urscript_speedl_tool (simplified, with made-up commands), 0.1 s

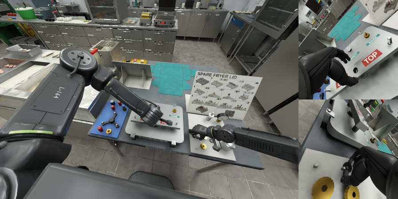R 284 630 237, 0 100 0, -76 0 65, 12, tips 14 21 90, 14 56 92, 5 37 57, -8 34 51, -17 33 46. L 36 511 296, -2 100 -2, -18 -2 -98, 52, tips 12 -7 104, 20 -71 105, 5 -71 105, -8 -34 55, -18 -33 50. Base. Camera 1438, 0 76 65, 100 0 0

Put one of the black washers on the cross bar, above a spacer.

right: speedl(in_tool([-0.002, 0.000, -0.019, 0.00, 0.00, 0.00]), a=5)
right: rq_move(255)
right: set_thumb([0.000, 0.000, 0.000])
right: set_index([0.000, 0.000, 0.000])
right: set_middle([0.000, 0.000, -0.015])
right: set_ring([0.004, -0.002, -0.022])
right: set_little([-0.005, 0.002, -0.018])
left: speedl(in_tool([-0.117, -0.008, -0.100, 0.00, -0.01, 0.17]), a=5)
left: rq_move(93)
left: set_thumb([0.000, 0.000, 0.000])
left: set_index([0.000, 0.000, 0.000])
left: set_middle([0.000, 0.000, 0.000])
left: set_ring([0.000, 0.000, 0.000])
left: set_little([0.000, 0.000, 0.000])
set_base([0.000, 0.000, 0.00])
